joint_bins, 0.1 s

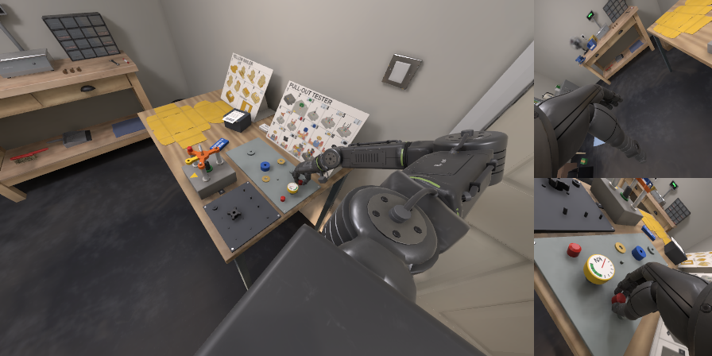R joints 94 110 -129 104 98 -21 -28, 323 -515 20, 0 0 -100, 99 17 0, 12, tips 12 26 104, 20 50 106, 6 52 105, -8 33 52, -17 32 47. L joints 136 54 -119 118 84 -68 64, 502 201 342, 0 0 -100, -100 0 0, 81, tips 13 10 103, 18 -89 104, 3 -90 105, -11 -90 102, -24 -88 86. Torso joints 733. Base. Head -48 49. Camera 105 -60 593, 44 -49 -75, -74 -67 0

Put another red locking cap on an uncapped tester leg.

125 124 138 132 117 123 146 0 128 128 128 128 128 128 128 128 128 128 128 128 128 128 128 128 128 128 128 128 128 128 255 128 128 128 128 128 128 128 128 128 128 128 128 128 128 128 128 128 128 128 128 128
